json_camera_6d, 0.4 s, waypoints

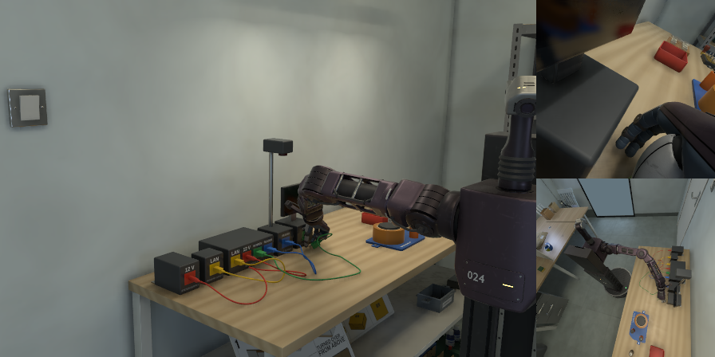R 143 215 1772, -22 91 36, 64 -14 75, 32, tips 13 17 104, 20 61 105, 5 62 105, -8 34 56, -18 33 50. Base. Camera 574, 1 -98 -20
{"arm": {"position": [0.143, 0.215, 1.772], "rotation": [-0.736, -0.393, 0.551, 0.641, -0.144, 0.754], "gripper": 0.032, "thumb": [0.013, 0.017, 0.104], "index": [0.020, 0.061, 0.105], "middle": [0.005, 0.062, 0.105], "ring": [-0.008, 0.034, 0.056], "little": [-0.018, 0.033, 0.050]}, "base": [0.000, 0.000, 0.000]}

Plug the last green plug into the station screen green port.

{"arm": {"position": [0.155, 0.211, 1.765], "rotation": [-0.869, -0.291, 0.400, 0.458, -0.168, 0.873], "gripper": 0.033, "thumb": [0.013, 0.016, 0.104], "index": [0.020, 0.062, 0.105], "middle": [0.005, 0.062, 0.105], "ring": [-0.008, 0.034, 0.056], "little": [-0.018, 0.033, 0.050]}, "base": [0.000, 0.000, 0.001]}
